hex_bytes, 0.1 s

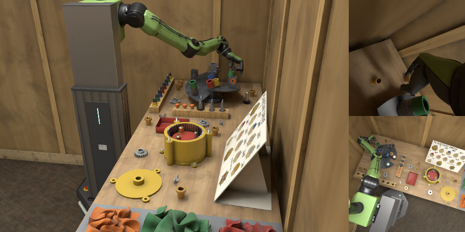R 366 681 1969, -1 89 -46, 100 0 -1, 16, tips 15 25 124, 15 69 126, 6 43 74, -10 40 66. Base. Camera 782, -1 44 90, 100 2 0

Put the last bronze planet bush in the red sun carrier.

8587D78437E381D7DFD4A800800800800800800800800800800800800800800800
